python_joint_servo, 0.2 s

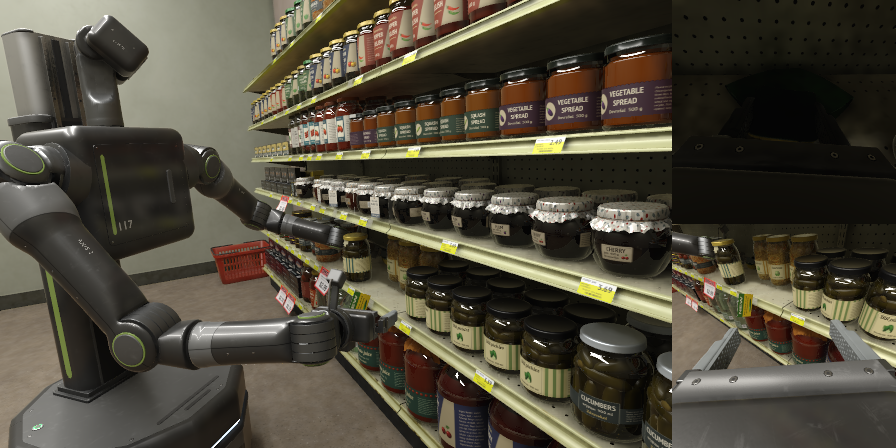R joints 35 -5 61 76 -79 97, 591 73 91, 3 98 -21, 100 -3 0, 110. L joints -11 57 78 -9 -23 -103, 461 725 34, 73 55 -41, 60 -80 0, 69. Torso joints 290. Camera 869 -651 411, -40 90 -17, 92 39 -8
right.servo_j([0.617, -0.084, 1.057, 1.318, -1.371, 1.693])
right.gripper.move(0.110)
left.servo_j([-0.196, 0.995, 1.357, -0.157, -0.401, -1.791])
left.gripper.move(0.069)
torso.move(0.290)

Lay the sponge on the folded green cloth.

right.servo_j([0.618, -0.084, 1.056, 1.318, -1.371, 1.693])
left.servo_j([-0.190, 0.988, 1.347, -0.162, -0.395, -1.793])
left.gripper.move(0.068)
